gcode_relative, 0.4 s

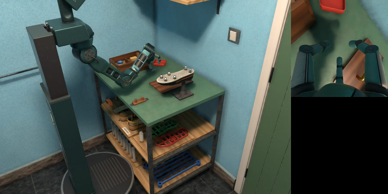R 627 183 88, 55 18 -82, 31 -95 0, 57, tips 0 -37 153, 33 19 153, -32 19 152. Base. Camera -256 -1260 913, 40 73 -55, 86 -51 -5

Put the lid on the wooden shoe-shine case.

G91 G1 X12.2 Y-27.6 Z26.1 A0.5 B-0.7 C-2.6 S56.2
M100 (index) -0.9 -0.2 -0.3
M100 (middle) 1.0 -0.2 0.1
